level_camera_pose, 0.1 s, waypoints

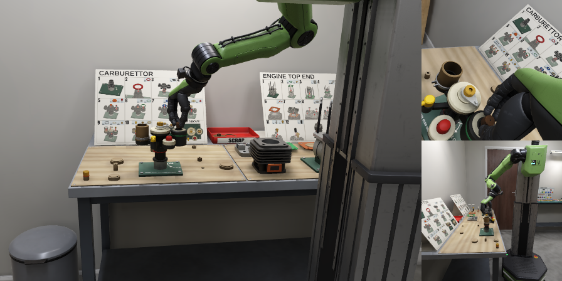R -85 264 1123, 0 100 -1, -63 1 78, 15, tips 18 31 123, 23 61 125, 6 61 124, -10 41 59. Base. Camera 414, 1 27 96, 100 -4 0
R479566531500600499437501578015t500500500i500500500m500500500r500500500 B500500500

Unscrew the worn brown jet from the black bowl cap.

R478566531500600495495505600018t498499501i500502501m500502501r500499504
